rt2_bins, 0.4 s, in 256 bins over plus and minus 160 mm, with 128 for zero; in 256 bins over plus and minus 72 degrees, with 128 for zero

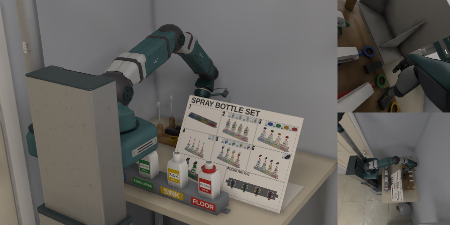R 565 54 69, -8 20 -98, -93 -38 0, 35, tips 15 13 125, 15 81 125, 6 43 74. Base. Camera -944 -948 889, 74 56 -38, 59 -81 -4

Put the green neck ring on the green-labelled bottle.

0 128 128 124 128 128 128 162 128 128 128 128 128 128 128 128 128 128 128 128
